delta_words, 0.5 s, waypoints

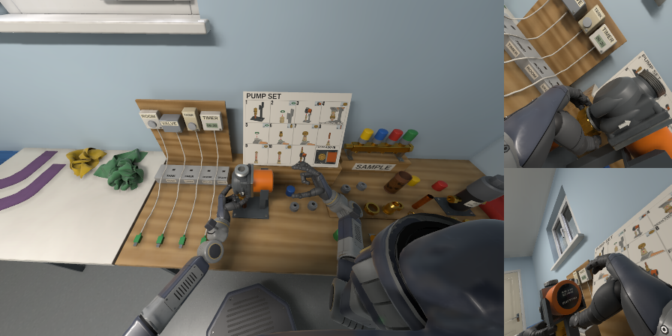R 158 492 364, -100 0 2, 2 -71 71, 89, tips 15 -5 124, 24 99 125, 6 98 126, -10 40 66, -21 39 59. L -37 558 366, 80 -1 61, 61 -1 -80, 51, tips 15 -14 124, 24 -80 125, 6 -80 125, -9 -41 58, -21 -41 52. Base. Head -14 49. Camera 693, 0 75 66, 100 0 0

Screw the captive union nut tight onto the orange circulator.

R right 0 open 1t500500500i500500500m500500500r500500500l500500500 L ccw 33 tipleft 1 close 15t503474495i499514498m500515497r499499499l500500500 B500500500
